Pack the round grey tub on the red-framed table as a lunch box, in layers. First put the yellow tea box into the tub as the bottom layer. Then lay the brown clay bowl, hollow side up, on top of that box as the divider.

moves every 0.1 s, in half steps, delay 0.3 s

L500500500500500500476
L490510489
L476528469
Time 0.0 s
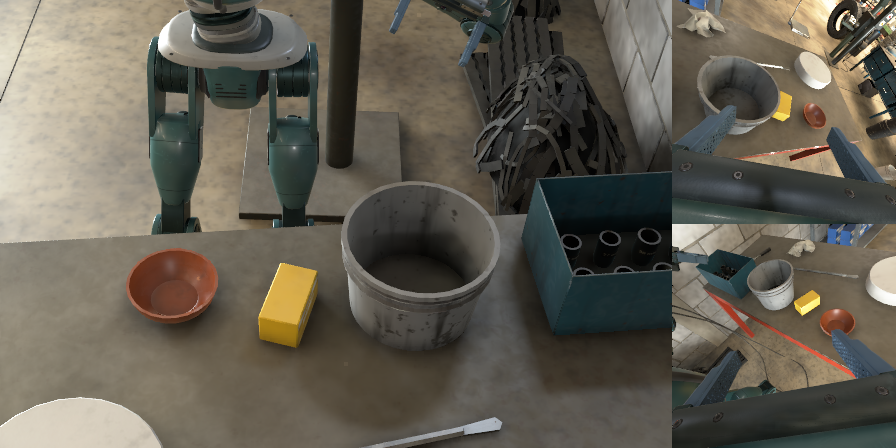C546 R422703580564559451437505422110e329720603 L540719560461550423409469526110e578756637

L460544450
L450554438
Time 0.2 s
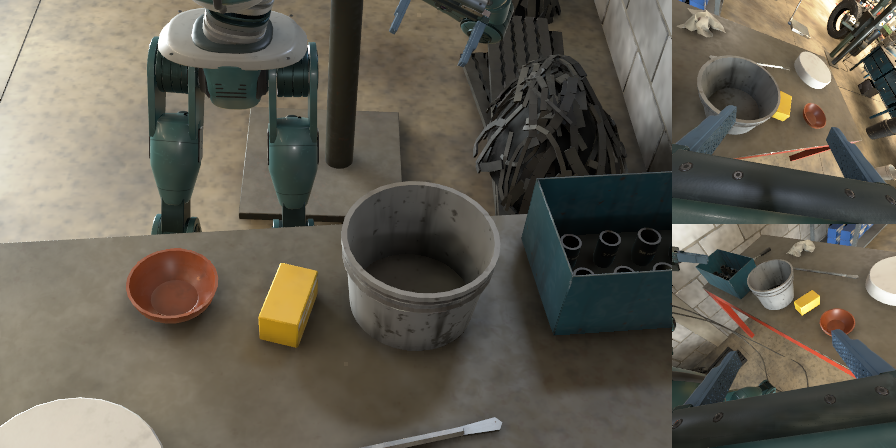C546 R422703580564559451437505422110e329720603 L540719559461550423408469526105e578756637

L446558429
L445558427
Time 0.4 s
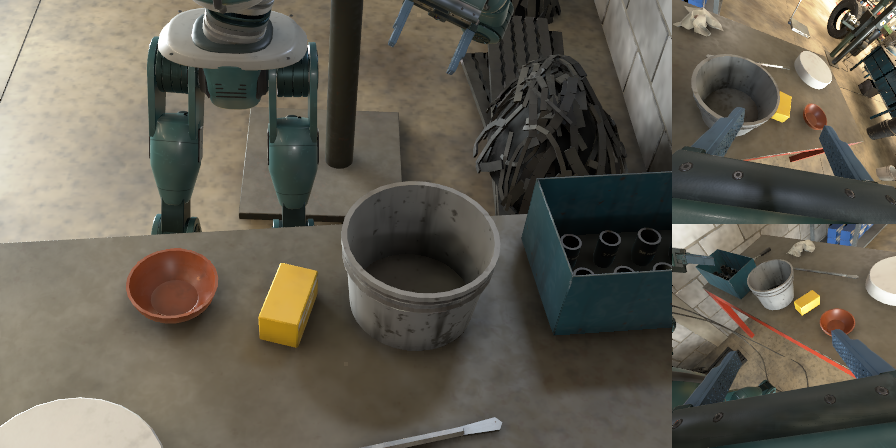C546 R422703580564559451437505422110e329720603 L536723555461551423409469525087e578756637

L445556427501500497500e499492452
L443554428505500496500e481512425
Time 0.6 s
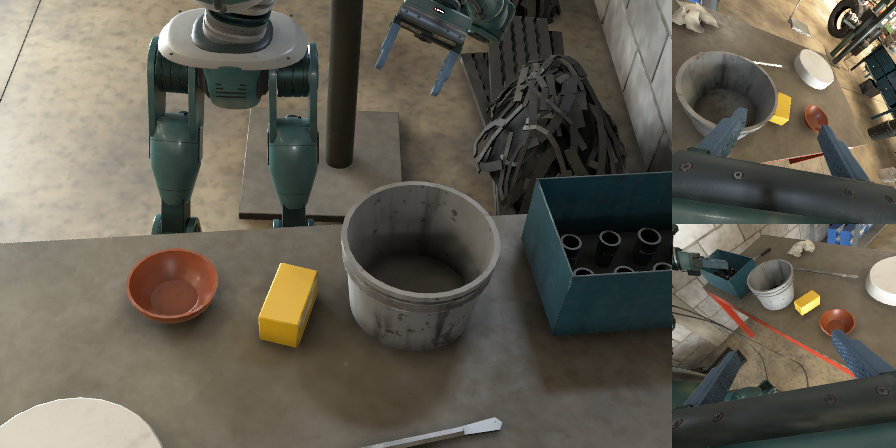C546 R422703580564559451437505422110e329720603 L530730548461551423409468526086e578755636

L440554427511502490500e469516404
L440554427519504484500e460506389
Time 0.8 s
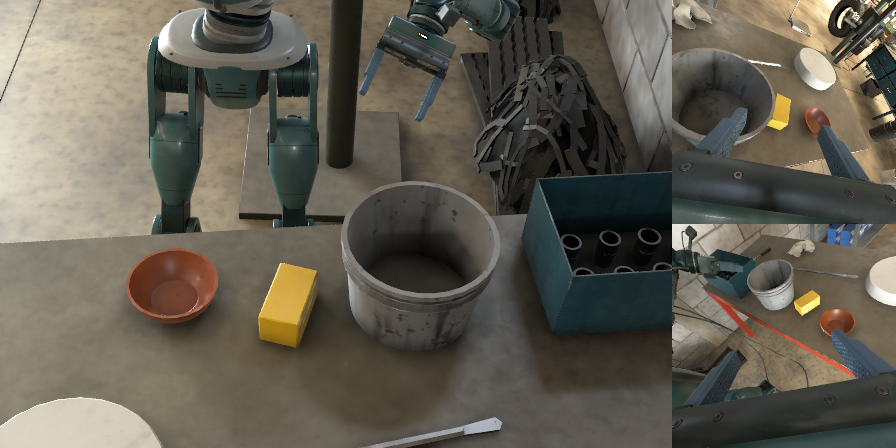C546 R422703580564559451437505422110e329720603 L524736540461551423409469525086e580752634

L439548425524504482500e447496381
L439542425526504481500
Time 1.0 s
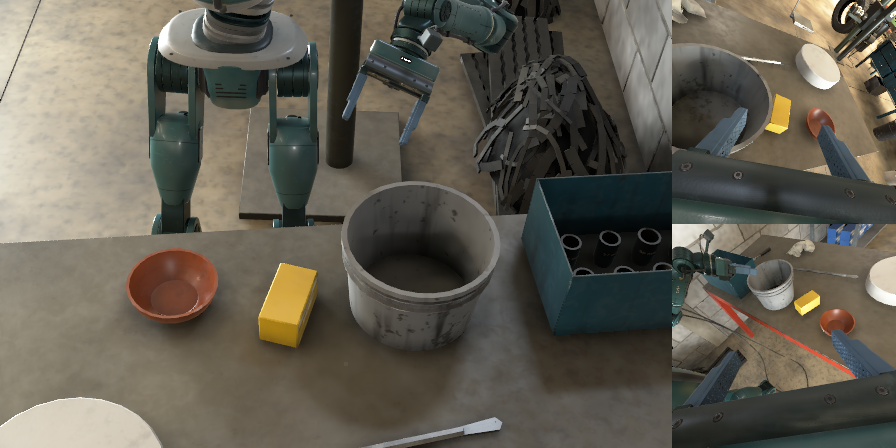C546 R422703580564559451437505422110e329720603 L518742532462554425408470525086e578753625

L438536423525504479500
L437530424525504479500
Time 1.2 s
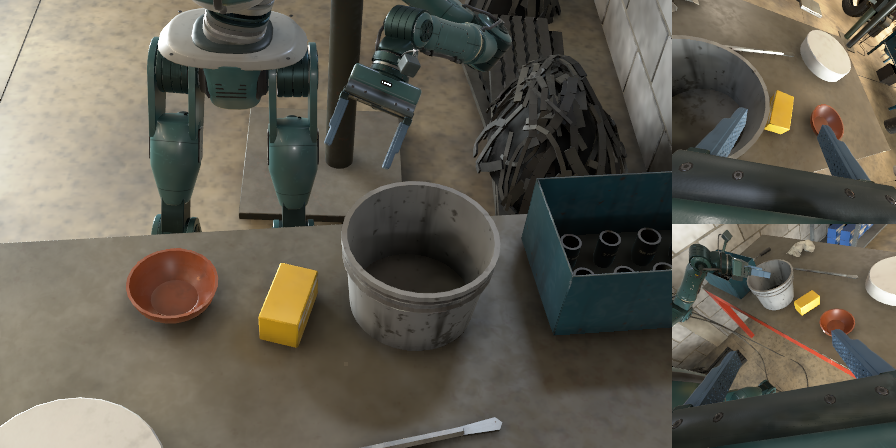C546 R422703580564559451437505422110e330720603 L511748524465562430407474524086e573754613

L440534427525504479500
L445548431525504479500
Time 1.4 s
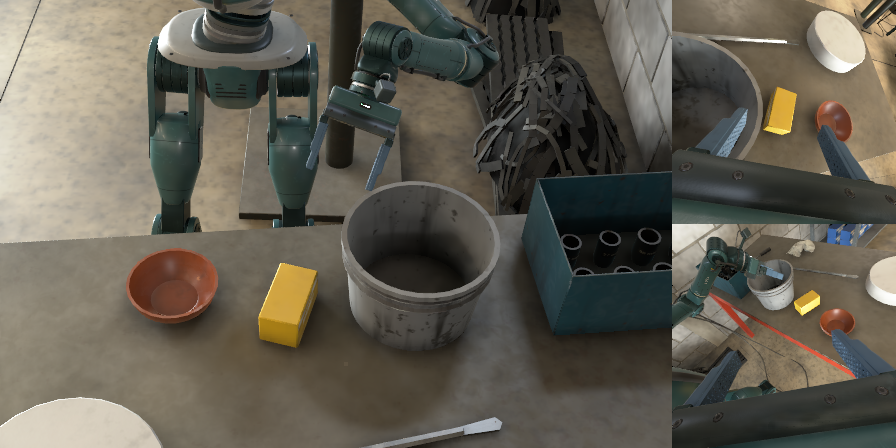C546 R422703580564559451437505422110e329719603 L504752516468571437405479524086e566754601

L454568442525506479500
L467584454525506479500
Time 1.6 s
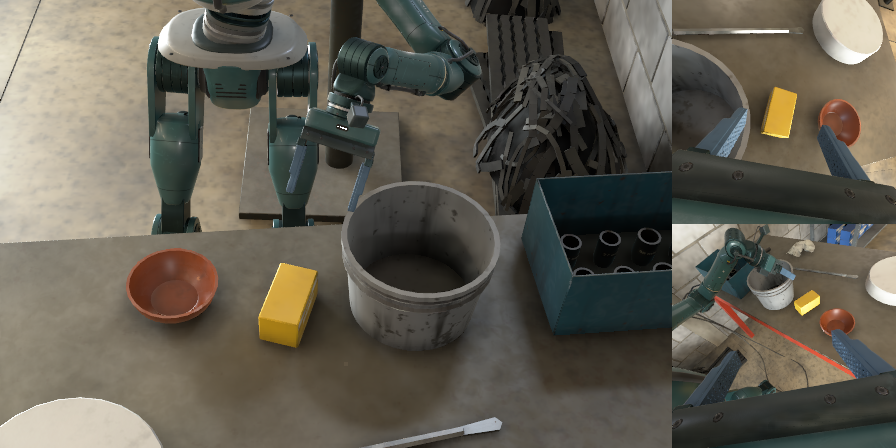C546 R422703580564559451437505422110e329720603 L497756507473579445404484523086e556752589

L477596467524504480500
L487602477523504482500
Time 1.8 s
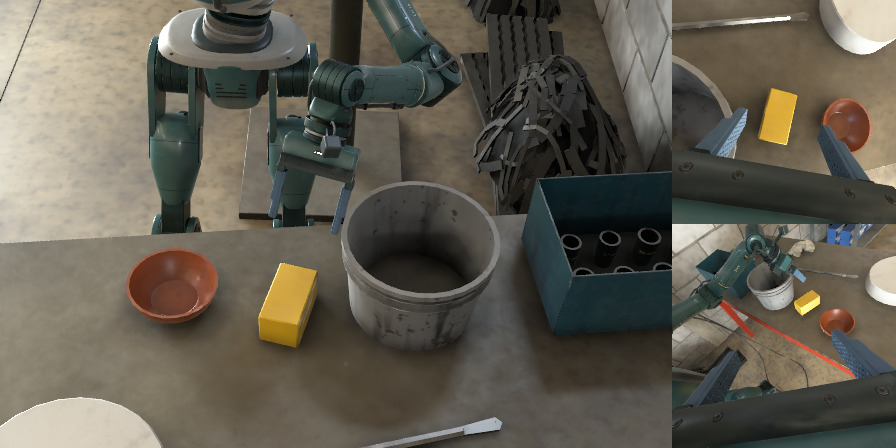C546 R422703580564559451437505422110e329720603 L492762500479586454403489524086e547749580

L494590487516502488500
L497568495
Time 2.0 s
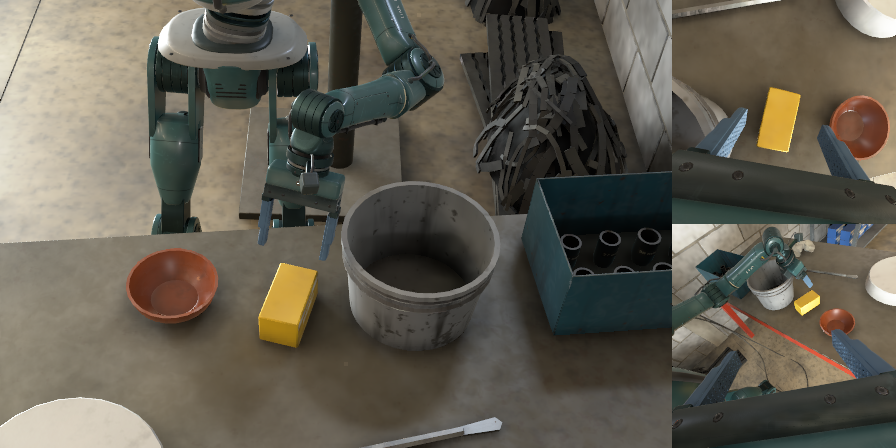C546 R422703580564559451437505422110e329720603 L488772496485592463403495525086e538747575

L499542498501500497500
L502516499
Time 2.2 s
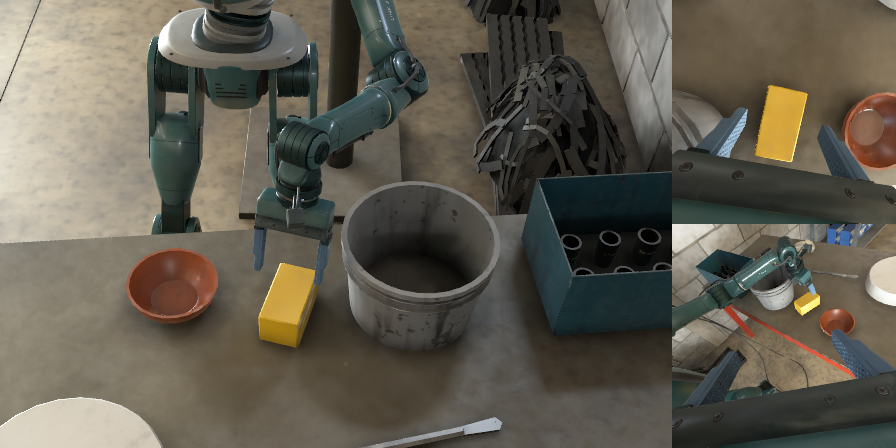C546 R422703580564559451437505422110e329720603 L487783494491595471404499526086e532747573

hold
hold
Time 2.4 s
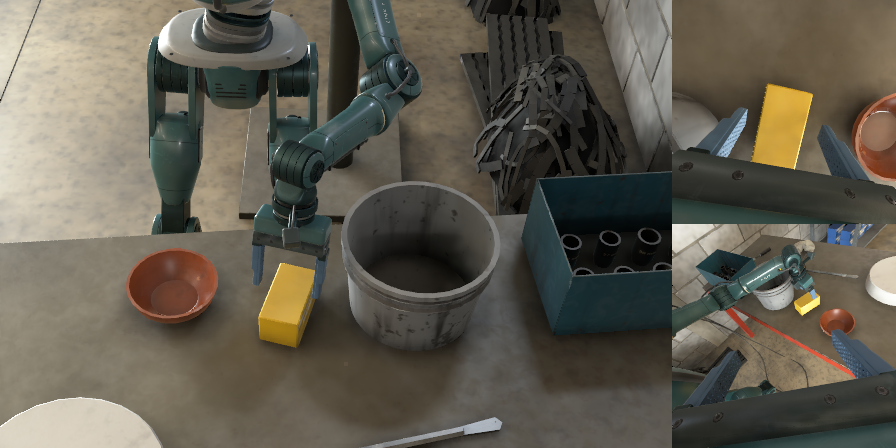C546 R422703580564559451437505422110e329720603 L487790493492596472404500526086e529748573

L500504500
L497522495
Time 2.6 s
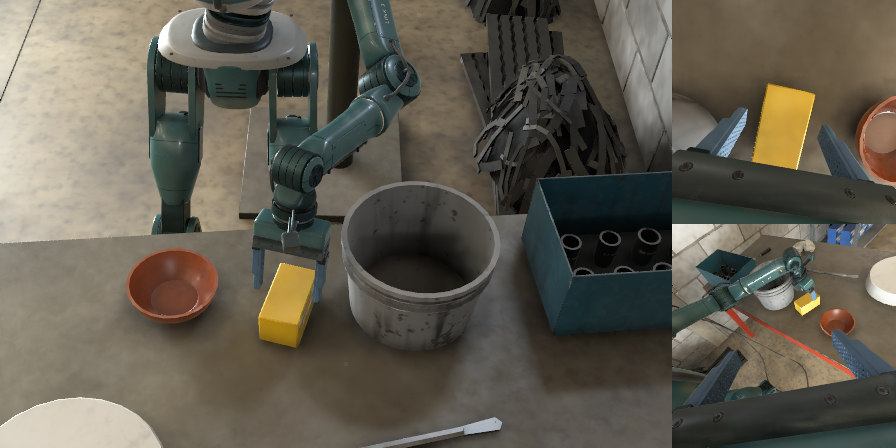C546 R422703580564559451437505422110e329720603 L487791493493596472404500526086e528749573

L496542491
L494552487
L494550487
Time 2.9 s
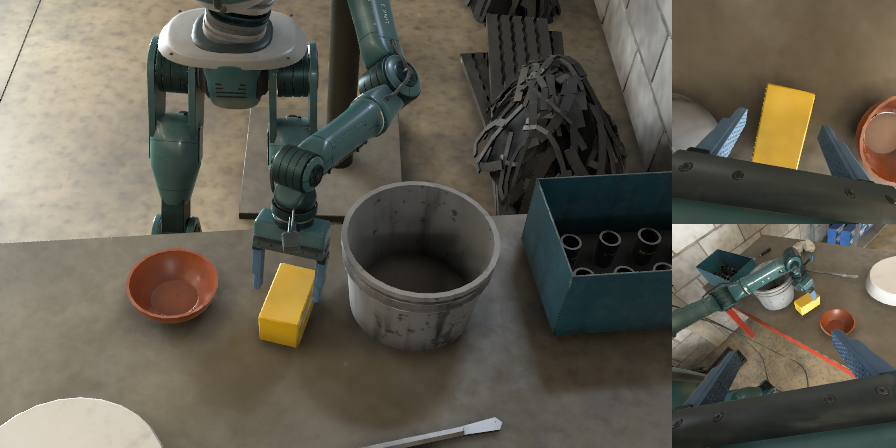C546 R422703580564559451437505422110e329720603 L487791493492596472404500526086e529749573

L497540490
L497530493
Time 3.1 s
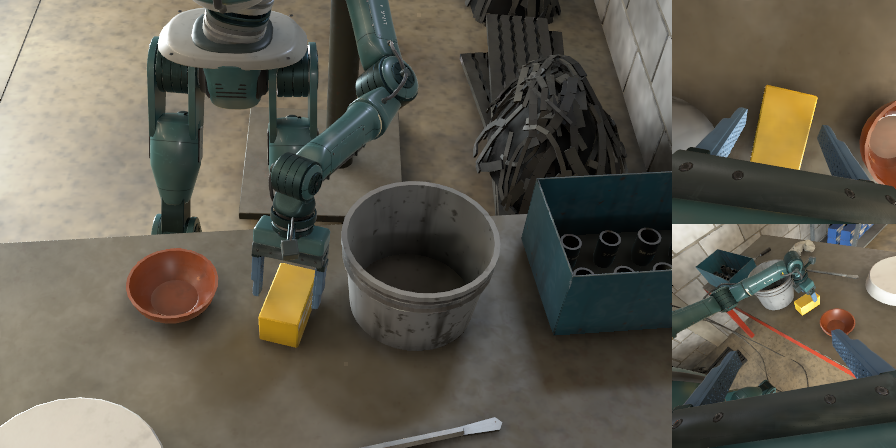C546 R422703580564559451437505422110e329720603 L486795492493596472403500526086e527750573

L498516496
hold
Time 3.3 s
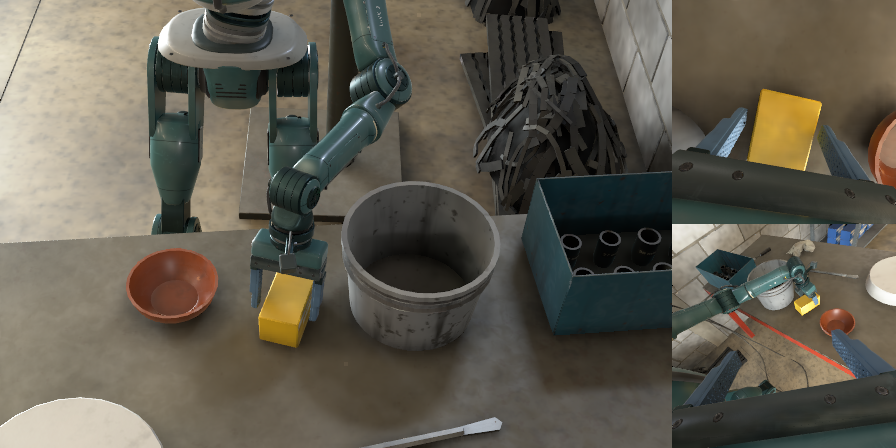C546 R422703580564559451437505422110e329720603 L486801491492596472403500526086e524751573

hold
L500500500500500500466
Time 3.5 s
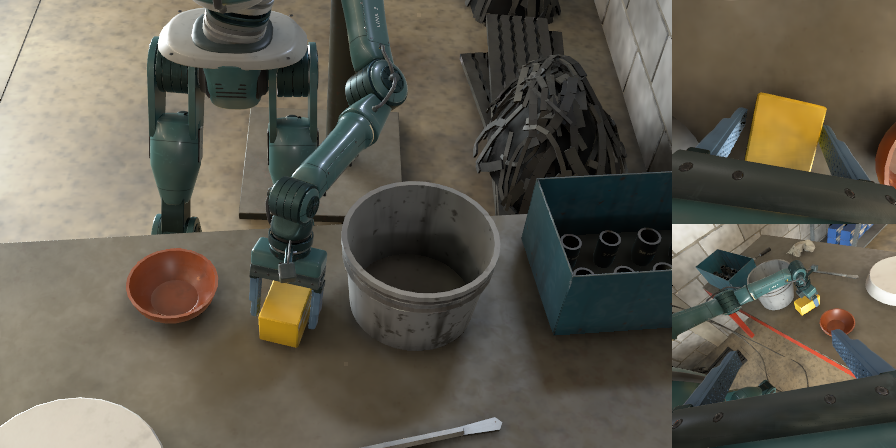C546 R422703580564559451437505422110e329720603 L485805490492596472403500526086e523751573

hold
hold
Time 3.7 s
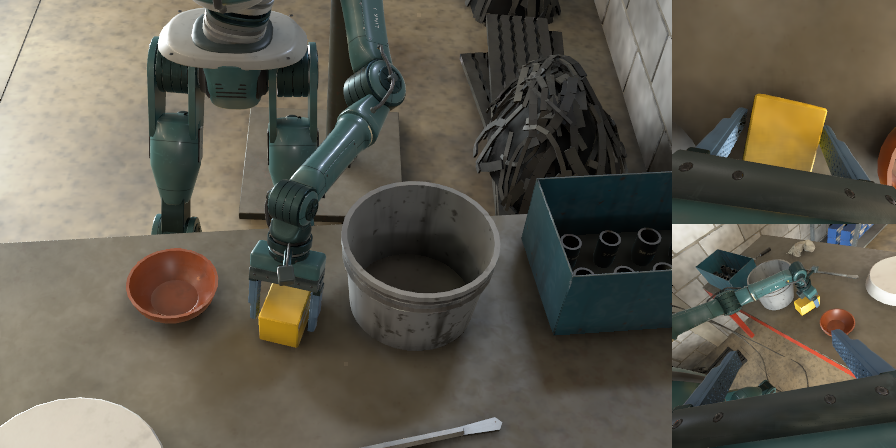C546 R422703580564559451437505422110e329720603 L485805490492596472404500526086e522751573

hold
hold
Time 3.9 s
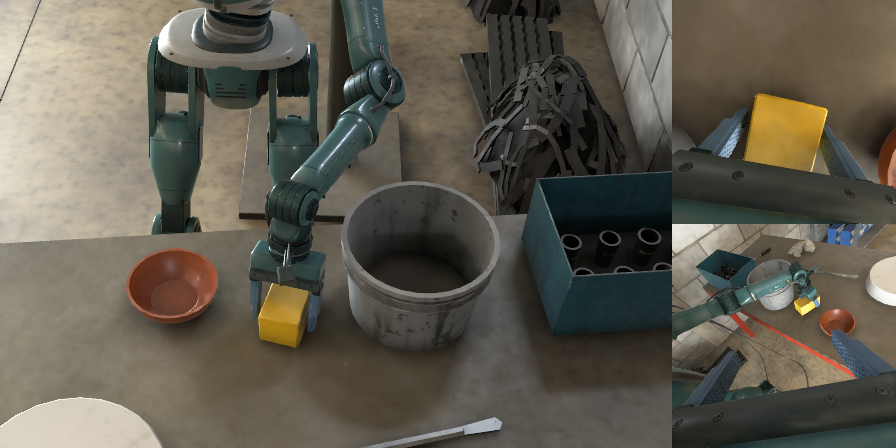C546 R422703580564559451437505422110e329720603 L485805490492596472404500526079e522751573

hold
hold
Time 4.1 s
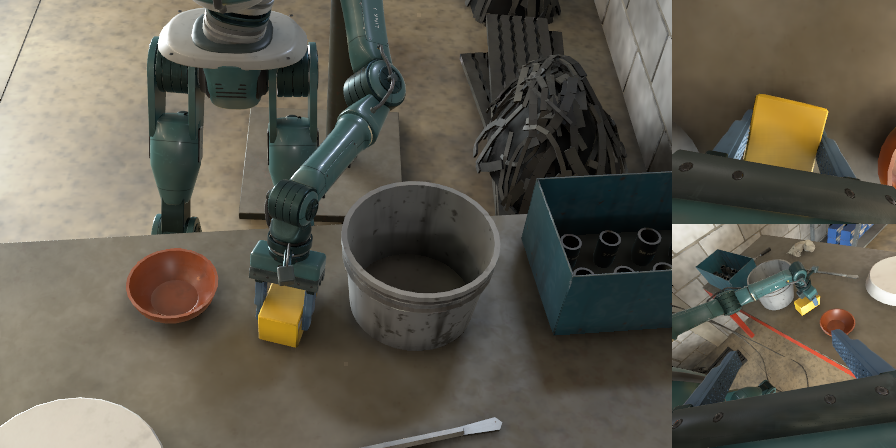C546 R422703580564559451437505422110e329720603 L485805490492596472404500526064e522751573

hold
L500470500
L497438499
L488412497e498472487
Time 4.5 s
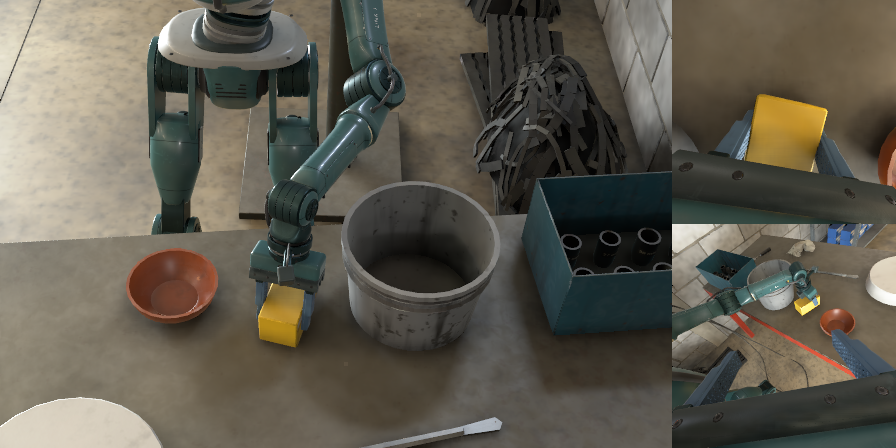C546 R422703580564559451437505422110e329720603 L485805490492596472404500526063e522751573

L477402498
L469396495500498500500
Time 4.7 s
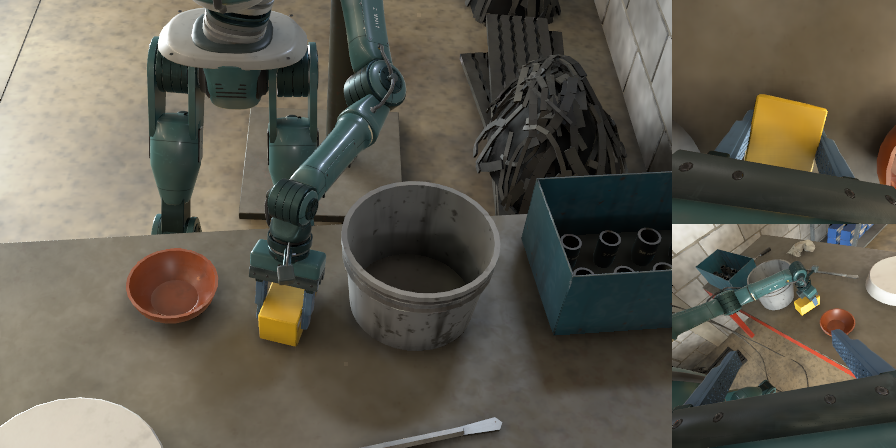C546 R422703580564559451437505422110e329720603 L485803490492596472404500526063e523751572

L469396495
L481396498
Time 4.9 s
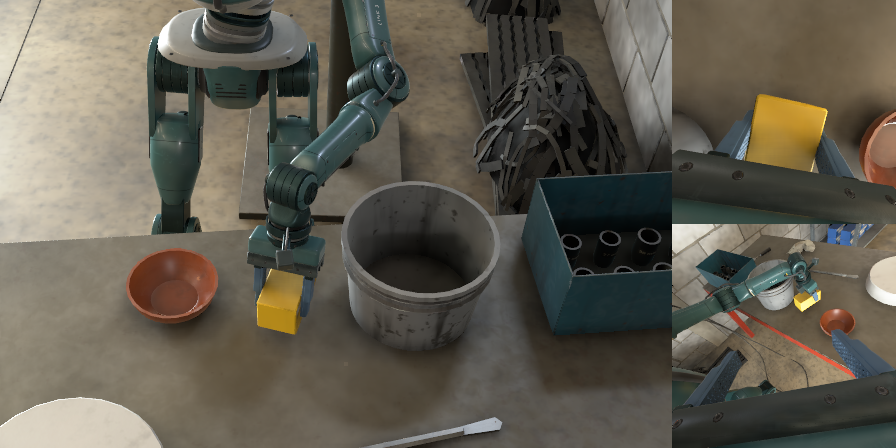C546 R422703580564559451437505422110e329720603 L484794490492596472404500526063e523748571

L501400502500498500500
L536414505
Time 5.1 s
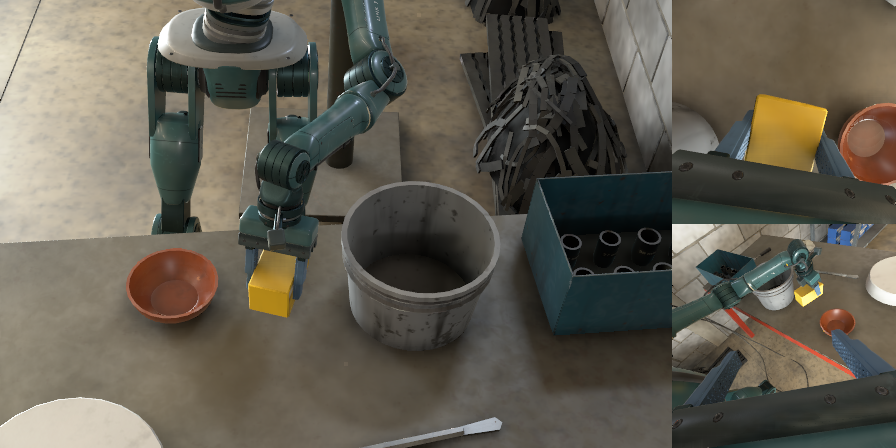C546 R422703580564559451437505422110e329720603 L481783489492596472403500526063e521743569

L569434509
L593460513503498501500
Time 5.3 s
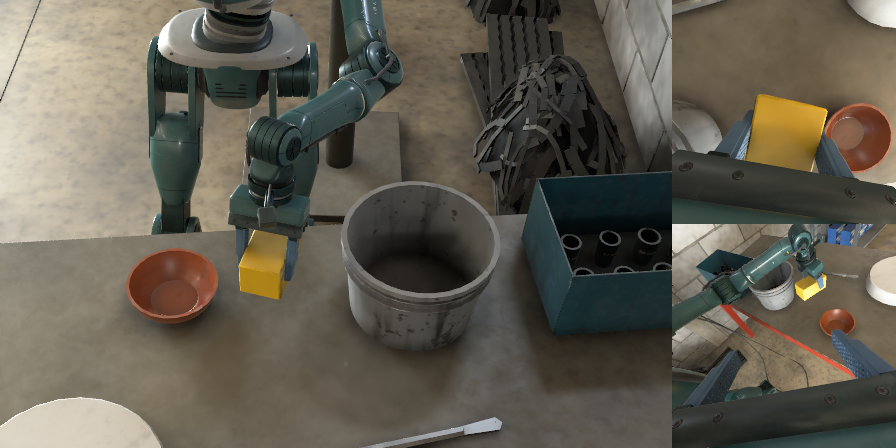C546 R422703580564559451437505422110e329720603 L479771489493596472403500526063e520737567

L603480515e564506518
L605494516e564514522
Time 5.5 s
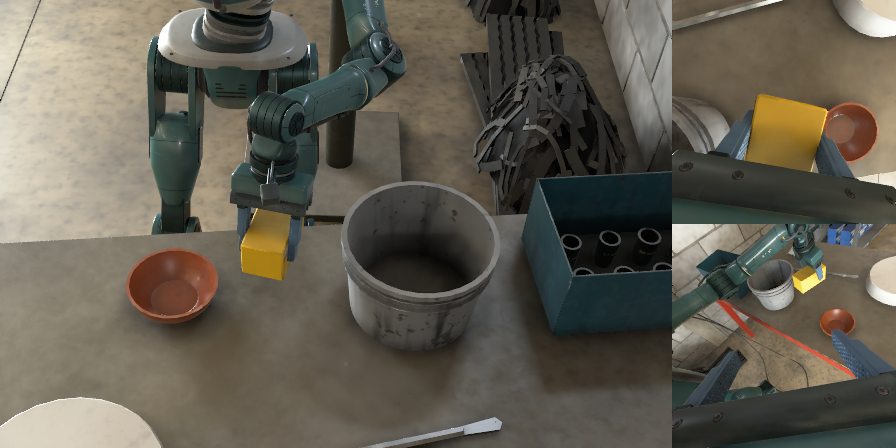C546 R421703580565559451437505422110e329720603 L482761489493596471403500525063e522732566

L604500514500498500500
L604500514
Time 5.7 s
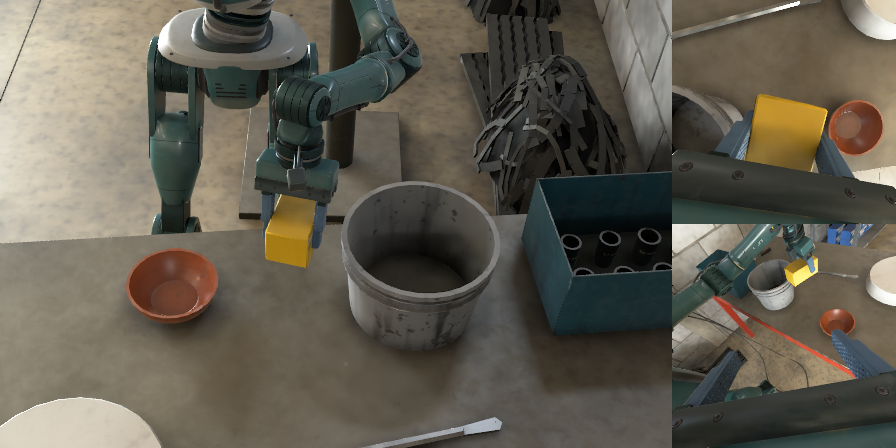C546 R422703580564559451437505422110e329720603 L492756490493596472403500524063e529731567

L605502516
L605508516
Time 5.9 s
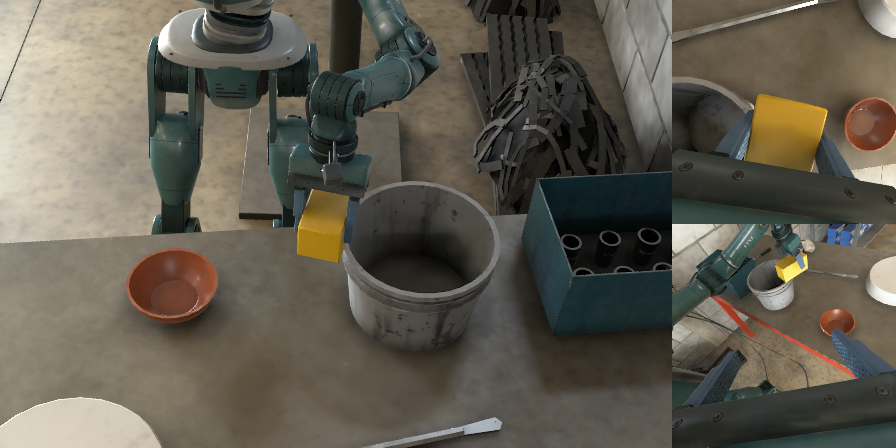C546 R422703580564559451437505422110e329720603 L503756492493596472403500524063e536733570

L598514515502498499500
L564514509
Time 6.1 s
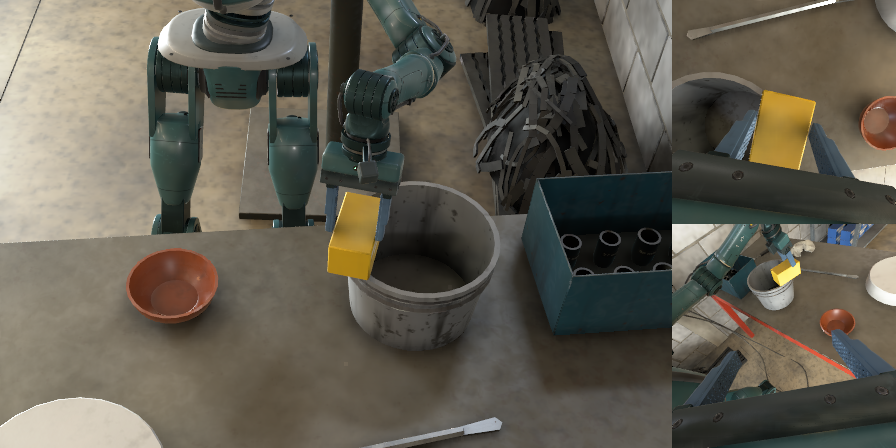C546 R422703580564559451437505422110e330720603 L515755493493596471403500523063e543733573

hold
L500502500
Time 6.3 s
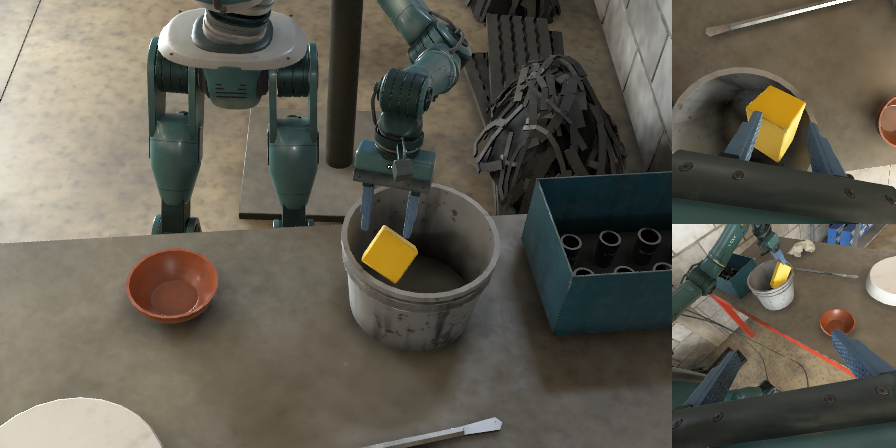C546 R422703580565559451437505422110e330720603 L527756495493596471403500523052e550734576

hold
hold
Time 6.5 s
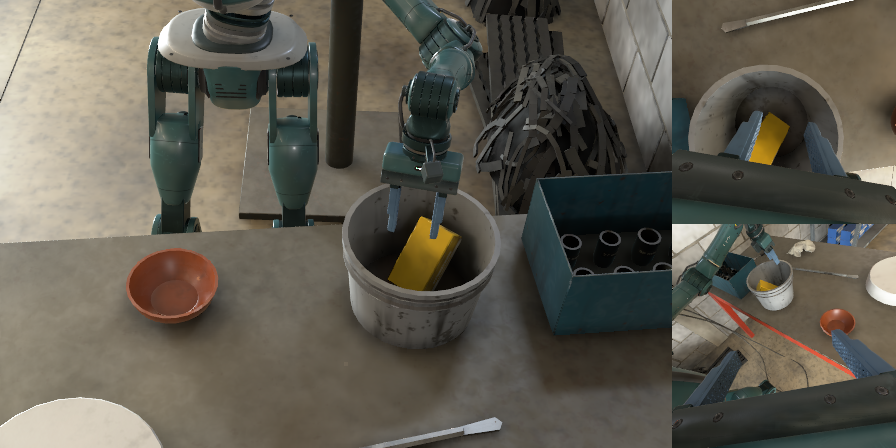C546 R422703580564559451437505422110e329720603 L535758496493596472403500522052e553734579

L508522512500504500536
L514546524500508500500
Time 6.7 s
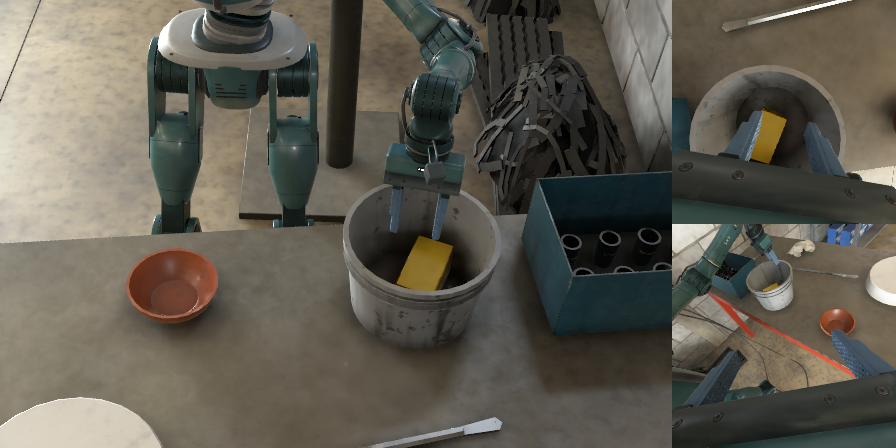C546 R422703580564559451437505422110e330720603 L535758496494596472403500522052e553734579

L521568534500512500500
L524580540502516499500
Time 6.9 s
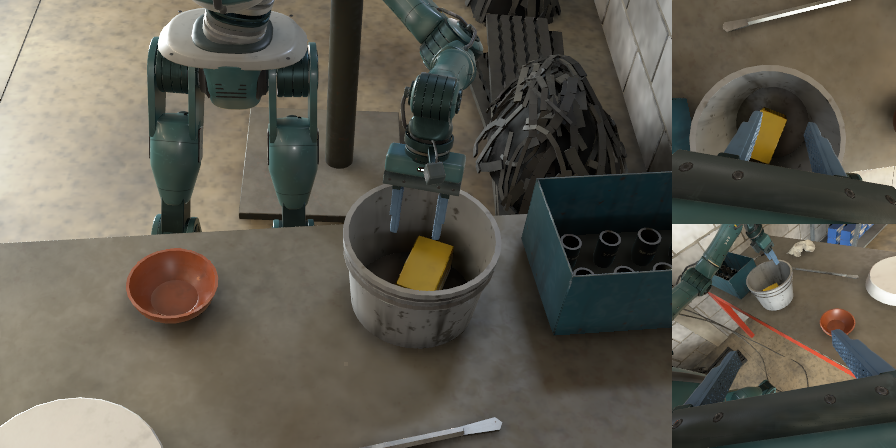C546 R422703580564559451437505422110e330720603 L535758496494596472403500522052e553734579

L520584537503518501500
L517584530503516501500
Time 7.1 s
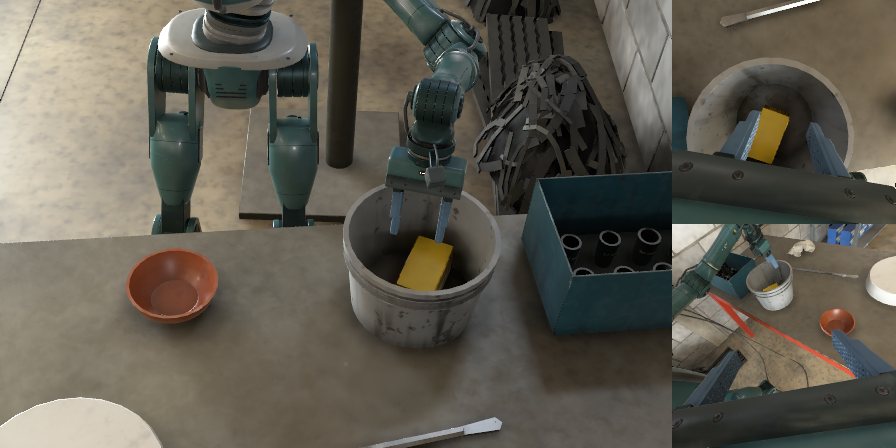C546 R422703580564559451437505422110e330720603 L536763499493596472403500525062e556737582

L512584521
L509584514500504500500
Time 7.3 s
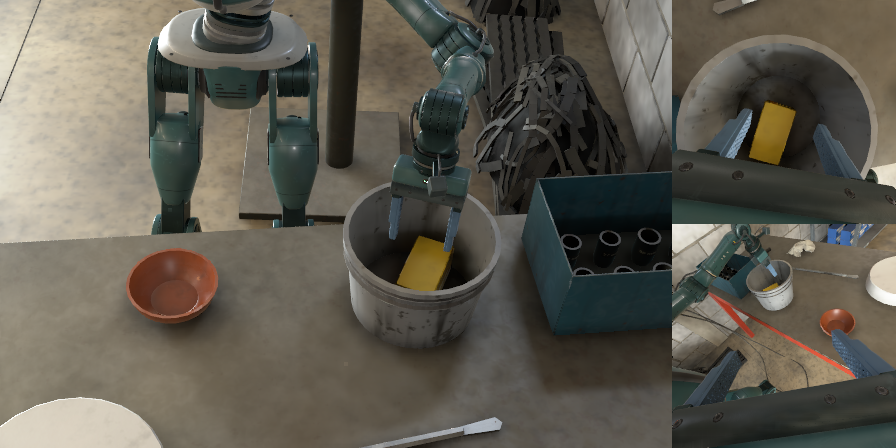C546 R422703580564559451437505422110e329720603 L539772503492596473405500531080e560742587

L506578508
L502570504
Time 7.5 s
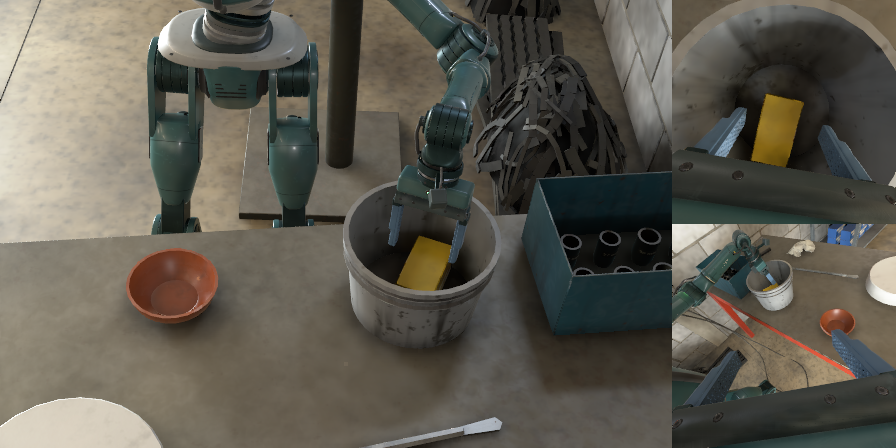C546 R422703580564559451437505422110e329720603 L541781506490596474407500537088e563745591

L499554503
L501538502
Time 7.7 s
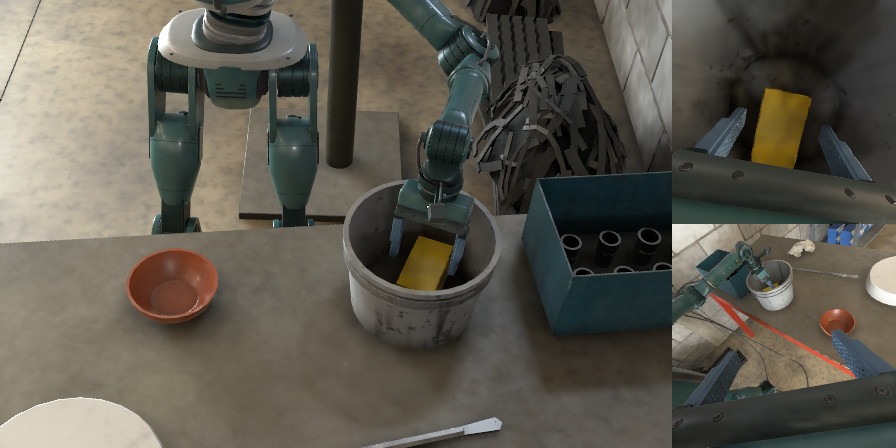C546 R422703580564559451437505422110e330720603 L542790508489596475408500538088e564748594

L500518500
hold
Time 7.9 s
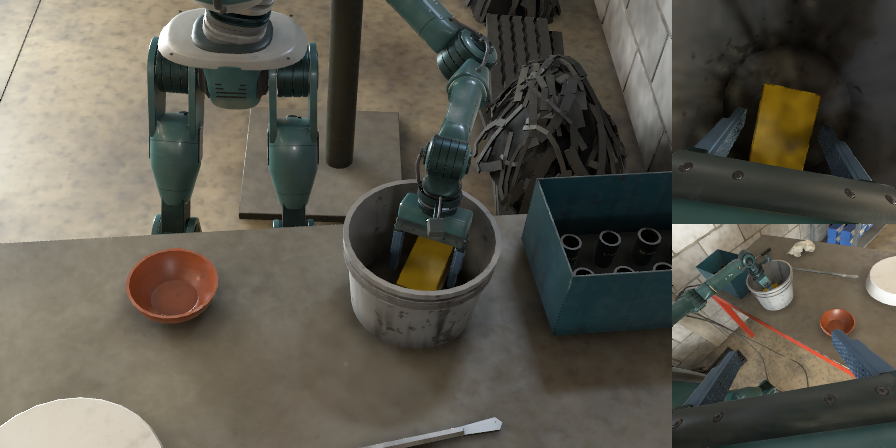C546 R422703580564559451437505422110e330720603 L542798508489596475408500538088e563751595

L500500500
L500500500
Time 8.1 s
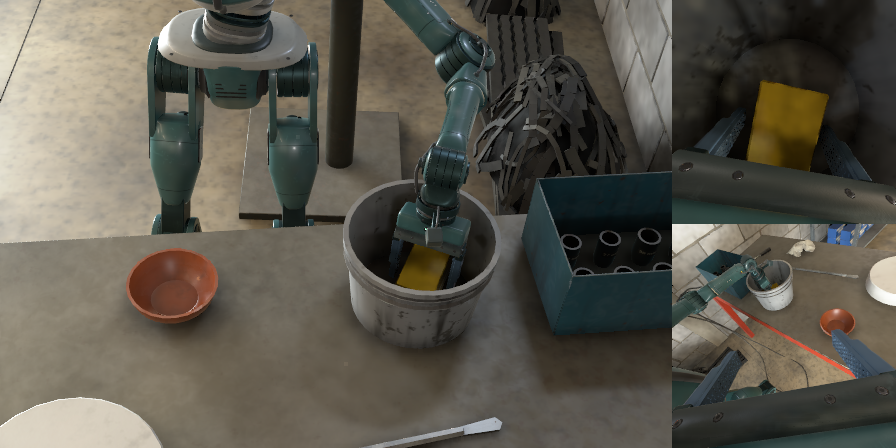C546 R422703580564559451437505422110e330720603 L542802508489596475408500538088e563752596

L500500500500500500464
hold
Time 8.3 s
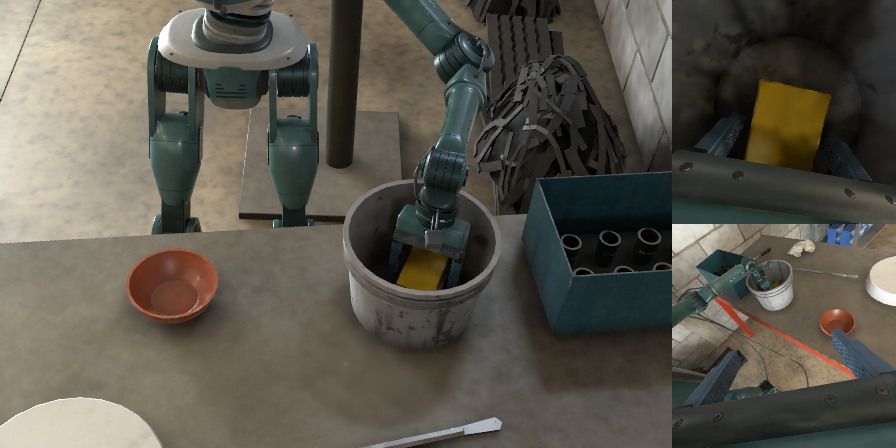C546 R422703580564559451437505422110e330720603 L542803509489596475408500538088e563753596

hold
hold
hold
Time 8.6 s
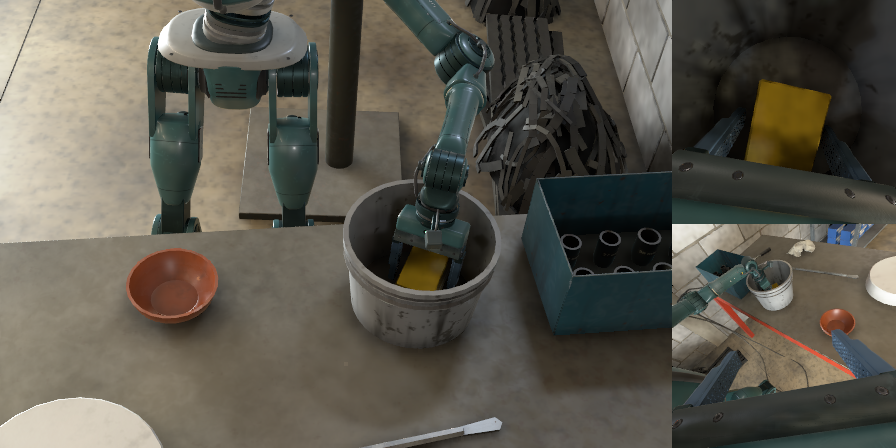C546 R422703580564559451437505422110e330720603 L542803509489596475408500538084e563753596

hold
hold
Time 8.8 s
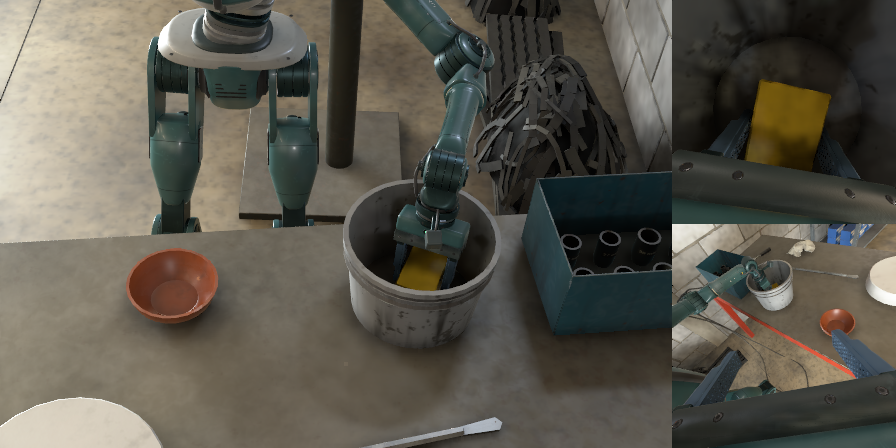C546 R422703580564559451437505422110e330720603 L542803509489596475408500538066e563753596

hold
L497484495
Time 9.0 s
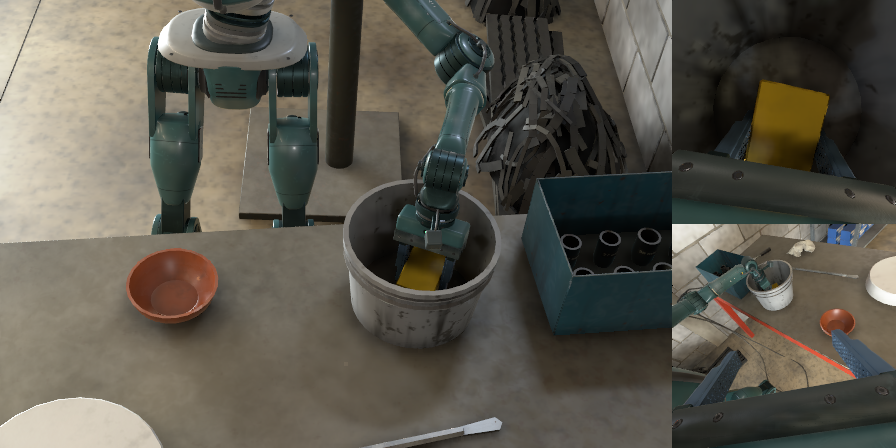C546 R422703580564559451437505422110e330720603 L542803509489596475408500538063e563753596

L494468487
L487472477
L483488468
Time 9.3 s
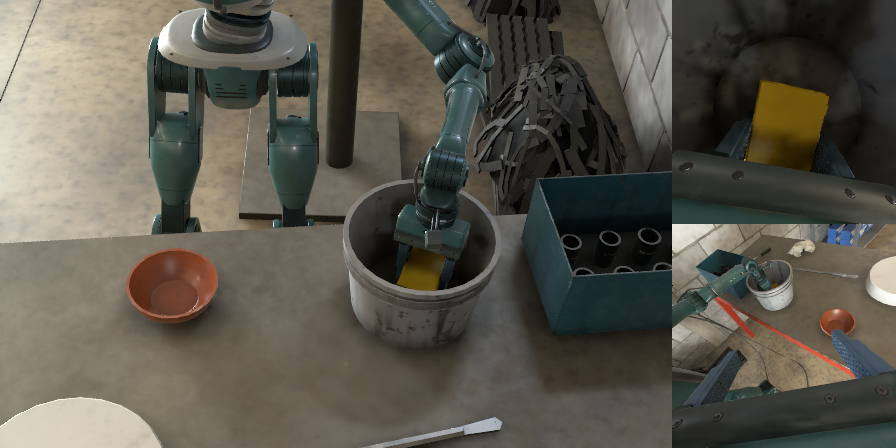C546 R422703580564559451437505422110e330720603 L542803509489596475408500538063e563753596

L483508470
L490520478
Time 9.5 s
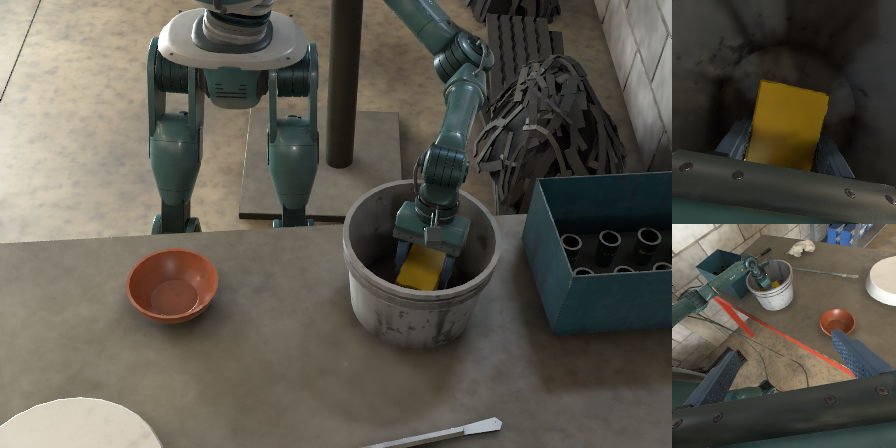C546 R422703580564559451437505422110e330720603 L541799507489596474408500538063e562751595

L495522489
L499516498
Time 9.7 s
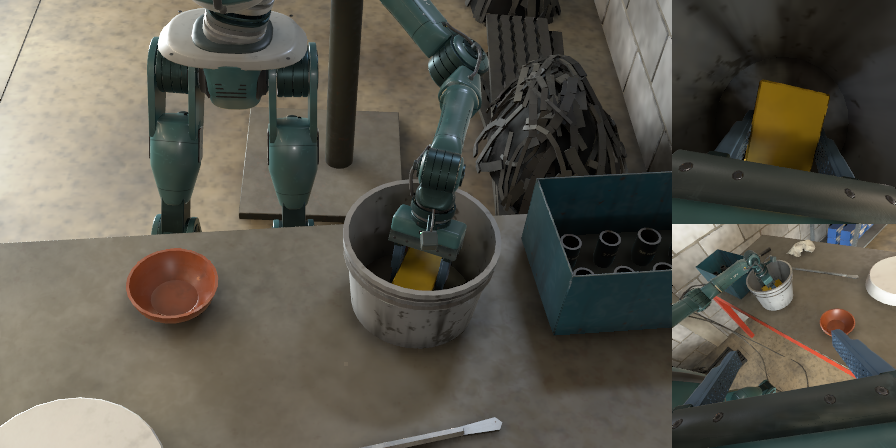C546 R422703580564559451437505422110e330720603 L539799503489596475408499538063e560751591

L498510501
hold
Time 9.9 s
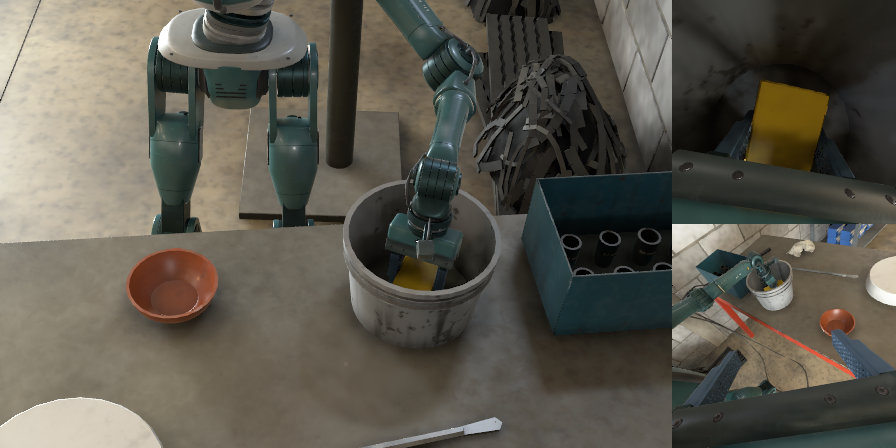C546 R422703580564559451437505422110e330720603 L538801501489596475408500538063e557751589

hold
hold
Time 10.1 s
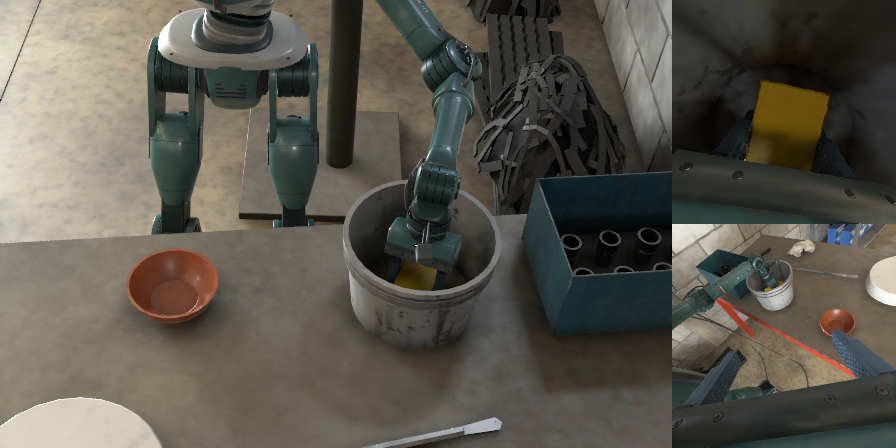C546 R422703580564559451437505422110e330720603 L538803501489596475408500538063e556752589

L500502500500500500519
hold
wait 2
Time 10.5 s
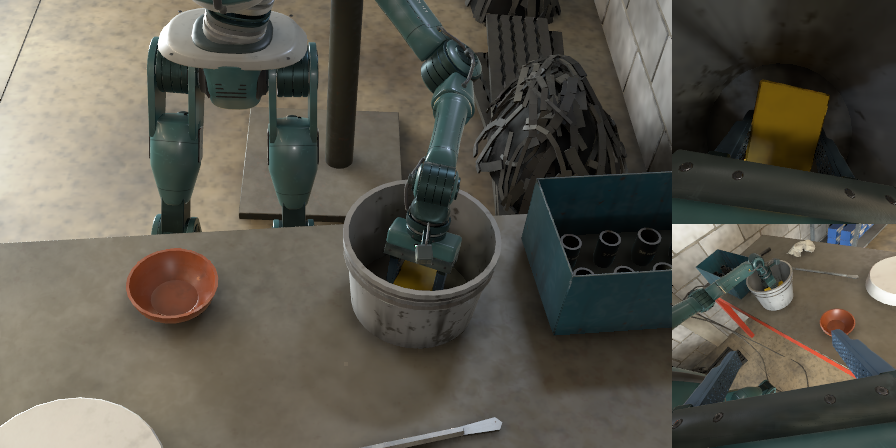C546 R422703580564559451437505422110e330720603 L538803501489596475408500538063e556752589

hold
hold
